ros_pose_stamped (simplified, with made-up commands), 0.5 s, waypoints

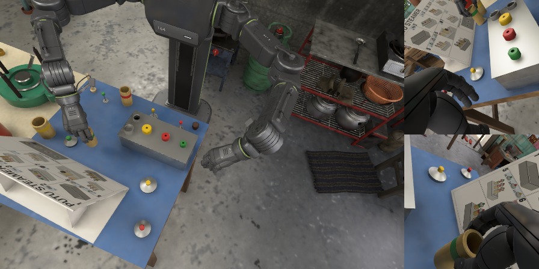R 637 -111 117, 0 0 -100, 76 65 0, 30, tips 13 18 104, 20 61 106, 5 61 105, -8 33 51, -18 33 46. L 605 320 152, 0 0 -100, -42 91 0, 32, tips 13 -17 105, 20 -62 105, 5 -62 105, -8 -34 56, -18 -33 50. Base. Camera 929 285 805, -53 -5 -84, -30 94 14
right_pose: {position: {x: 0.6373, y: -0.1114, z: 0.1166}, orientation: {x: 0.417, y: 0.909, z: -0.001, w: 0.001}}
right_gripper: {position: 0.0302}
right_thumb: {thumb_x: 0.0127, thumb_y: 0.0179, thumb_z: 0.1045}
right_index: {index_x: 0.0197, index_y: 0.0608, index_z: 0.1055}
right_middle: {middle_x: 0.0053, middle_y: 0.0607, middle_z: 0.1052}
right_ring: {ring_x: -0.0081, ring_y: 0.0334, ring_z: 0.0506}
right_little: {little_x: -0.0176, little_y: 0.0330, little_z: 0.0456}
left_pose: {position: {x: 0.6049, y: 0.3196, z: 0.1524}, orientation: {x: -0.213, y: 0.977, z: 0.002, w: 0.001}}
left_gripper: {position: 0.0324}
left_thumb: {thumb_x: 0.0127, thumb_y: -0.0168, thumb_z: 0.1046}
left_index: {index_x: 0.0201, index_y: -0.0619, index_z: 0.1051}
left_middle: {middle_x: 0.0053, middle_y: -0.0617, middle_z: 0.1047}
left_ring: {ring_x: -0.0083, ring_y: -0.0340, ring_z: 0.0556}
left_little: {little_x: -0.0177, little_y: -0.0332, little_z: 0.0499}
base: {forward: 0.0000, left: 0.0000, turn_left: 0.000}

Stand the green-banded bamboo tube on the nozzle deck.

right_pose: {position: {x: 0.6051, y: -0.0076, z: 0.1840}, orientation: {x: 0.386, y: 0.923, z: -0.002, w: 0.001}}
right_gripper: {position: 0.0152}
right_thumb: {thumb_x: 0.0138, thumb_y: 0.0330, thumb_z: 0.1013}
right_index: {index_x: 0.0189, index_y: 0.0526, index_z: 0.1043}
right_middle: {middle_x: 0.0052, middle_y: 0.0535, middle_z: 0.1032}
right_ring: {ring_x: -0.0080, ring_y: 0.0344, ring_z: 0.0475}
right_little: {little_x: -0.0178, little_y: 0.0340, little_z: 0.0436}
left_pose: {position: {x: 0.6049, y: 0.3198, z: 0.1522}, orientation: {x: -0.213, y: 0.977, z: 0.002, w: 0.000}}
left_gripper: {position: 0.0321}
left_thumb: {thumb_x: 0.0128, thumb_y: -0.0169, thumb_z: 0.1046}
left_index: {index_x: 0.0201, index_y: -0.0622, index_z: 0.1051}
left_middle: {middle_x: 0.0054, middle_y: -0.0616, middle_z: 0.1047}
left_ring: {ring_x: -0.0084, ring_y: -0.0337, ring_z: 0.0556}
left_little: {little_x: -0.0179, little_y: -0.0332, little_z: 0.0496}
base: {forward: -0.0002, left: -0.0002, turn_left: 0.000}
